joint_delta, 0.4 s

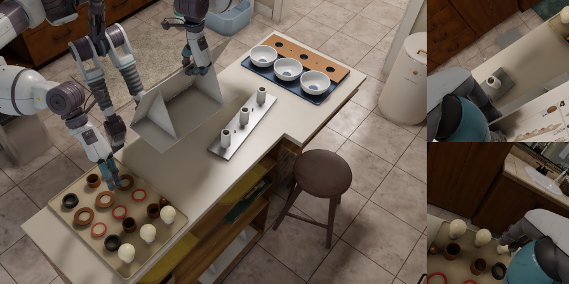R joints 111 67 -86 106 65 -67 48, 758 -370 220, -1 1 -100, 100 -7 -1, 119, tips 21 -14 152, 30 130 154, 6 130 155. L joints 120 36 -82 107 93 -99 83, 622 43 313, -49 -10 -87, -85 -18 50, 0, tips 21 -49 152, 29 -65 155, 6 -67 153. Torso joints 490. Camera 1557 -551 1267, -50 38 -78, 60 80 0

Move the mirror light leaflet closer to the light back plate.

R500499500500500500500500t500500500 L518503516460516475460501t505465483i499525488m501511495
